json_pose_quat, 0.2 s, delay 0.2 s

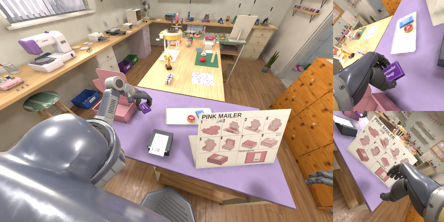R 377 -340 1012, 12 13 -98, 65 73 18, 60, tips 15 9 125, 21 84 126, 4 84 125, -13 85 121, -28 87 109. L 442 421 922, 0 0 -100, -92 40 0, 48, tips 16 -13 124, 21 -76 126, 4 -76 125, -12 -76 122, -27 -90 109. Base. Head 32 48. Camera 99 42 1431, 56 36 -74, 53 -85 0
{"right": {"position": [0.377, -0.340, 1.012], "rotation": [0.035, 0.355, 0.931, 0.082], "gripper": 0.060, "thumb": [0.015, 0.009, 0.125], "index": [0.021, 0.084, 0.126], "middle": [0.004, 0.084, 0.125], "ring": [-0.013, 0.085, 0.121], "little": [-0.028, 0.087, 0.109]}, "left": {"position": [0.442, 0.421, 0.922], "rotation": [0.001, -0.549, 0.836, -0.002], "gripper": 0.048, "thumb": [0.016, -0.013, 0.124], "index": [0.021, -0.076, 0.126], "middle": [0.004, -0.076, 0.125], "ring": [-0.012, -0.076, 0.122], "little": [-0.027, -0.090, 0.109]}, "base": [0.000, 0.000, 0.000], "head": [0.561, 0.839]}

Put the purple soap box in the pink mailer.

{"right": {"position": [0.378, -0.340, 1.012], "little": [-0.028, 0.086, 0.109]}, "left": {"position": [0.417, 0.495, 0.921], "rotation": [0.001, -0.664, 0.748, 0.002], "gripper": 0.033, "thumb": [0.016, -0.025, 0.123], "index": [0.021, -0.069, 0.125], "middle": [0.004, -0.074, 0.125], "ring": [-0.012, -0.074, 0.121]}, "head": [0.559, 0.839]}
